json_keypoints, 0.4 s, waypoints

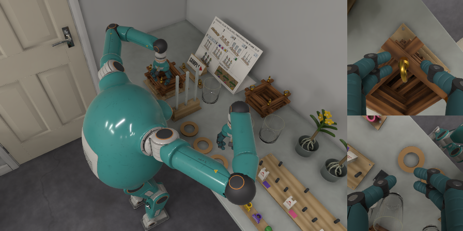R 305 -313 206, -1 -1 -100, -70 71 0, 25, tips 0 -22 146, 12 21 147, -12 20 146. L 308 264 125, -1 0 -100, -65 76 1, 43, tips 0 32 145, 12 -29 147, -12 -27 147. Base. Camera -232 -705 1178, 34 53 -78, 85 -53 1
{"right": {"points": [305.7, -311.5, 325.9, 320.9, -328.9, 206.0, 289.0, -296.5, 205.9], "thumb": [0.0, -21.9, 145.7], "index": [11.5, 21.0, 146.7], "middle": [-11.5, 20.4, 146.2]}, "left": {"points": [309.2, 264.4, 245.0, 287.7, 288.5, 125.1, 328.8, 240.3, 124.8], "thumb": [0.0, 32.2, 145.4], "index": [11.5, -29.2, 146.8], "middle": [-11.5, -27.3, 146.5]}, "base": [0.0, 0.0, 0.000]}

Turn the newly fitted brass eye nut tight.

{"right": {"points": [305.7, -311.5, 325.9, 320.8, -328.8, 206.0, 289.1, -296.6, 205.9], "thumb": [0.0, -21.3, 145.7], "index": [11.5, 20.5, 146.6], "middle": [-11.5, 20.5, 146.2]}, "left": {"points": [309.1, 265.9, 248.6, 275.9, 271.7, 128.7, 341.6, 261.7, 128.4], "thumb": [0.0, 32.4, 145.4], "index": [11.5, -31.2, 146.8], "middle": [-11.5, -31.5, 146.6]}}
